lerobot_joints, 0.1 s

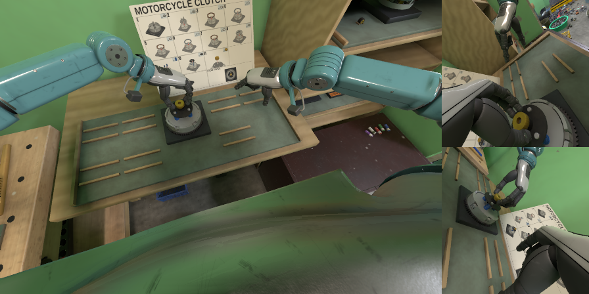R joints 45 69 -54 124 49 -41 11, 469 -232 125, 32 1 -95, 67 70 23, 64, tips 15 -7 124, 15 100 125, 7 44 74. L joints 84 22 -89 83 91 -51 -19, 511 -1 118, 0 1 -100, -25 97 1, 32, tips 15 -24 124, 24 -70 125, 6 -71 125. Torso joints 355. Base. Camera 113 -19 531, 44 -14 -89, -29 -96 0
{"right_j1.pos": 45.0, "right_j2.pos": 68.9, "right_j3.pos": -54.4, "right_j4.pos": 124.4, "right_j5.pos": 48.8, "right_j6.pos": -40.6, "right_j7.pos": 10.9, "right_grip.pos": 66, "right_thumb_x.pos": 14.8, "right_thumb_y.pos": -6.7, "right_thumb_z.pos": 124.3, "right_index_x.pos": 14.6, "right_index_y.pos": 100.2, "right_index_z.pos": 125.4, "right_middle_x.pos": 6.6, "right_middle_y.pos": 43.5, "right_middle_z.pos": 73.7, "left_j1.pos": 84.2, "left_j2.pos": 22.3, "left_j3.pos": -88.6, "left_j4.pos": 82.7, "left_j5.pos": 91.0, "left_j6.pos": -51.0, "left_j7.pos": -19.0, "left_grip.pos": 33, "left_thumb_x.pos": 15.2, "left_thumb_y.pos": -23.7, "left_thumb_z.pos": 124.4, "left_index_x.pos": 24.2, "left_index_y.pos": -70.4, "left_index_z.pos": 125.3, "left_middle_x.pos": 6.1, "left_middle_y.pos": -70.6, "left_middle_z.pos": 125.1, "t1.pos": 354.5, "forward.pos": 0.0, "left.pos": 0.0, "turn_left.pos": 0.0}

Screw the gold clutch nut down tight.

{"right_j1.pos": 45.2, "right_j2.pos": 68.9, "right_j3.pos": -54.3, "right_j4.pos": 124.5, "right_j5.pos": 49.0, "right_j6.pos": -40.8, "right_j7.pos": 10.8, "right_grip.pos": 66, "right_thumb_x.pos": 14.8, "right_thumb_y.pos": -6.6, "right_thumb_z.pos": 124.3, "right_index_x.pos": 14.6, "right_index_y.pos": 100.3, "right_index_z.pos": 125.7, "right_middle_x.pos": 6.7, "right_middle_y.pos": 43.4, "right_middle_z.pos": 72.9, "left_j1.pos": 83.7, "left_j2.pos": 24.3, "left_j3.pos": -89.1, "left_j4.pos": 92.9, "left_j5.pos": 67.7, "left_j6.pos": -51.5, "left_j7.pos": 19.5, "left_grip.pos": 35, "left_thumb_x.pos": 15.4, "left_thumb_y.pos": -22.1, "left_thumb_z.pos": 124.4, "left_index_x.pos": 24.1, "left_index_y.pos": -70.5, "left_index_z.pos": 125.2, "left_middle_x.pos": 6.1, "left_middle_y.pos": -71.1, "left_middle_z.pos": 125.1, "t1.pos": 353.3, "forward.pos": -0.1, "left.pos": 0.2, "turn_left.pos": 0.0}
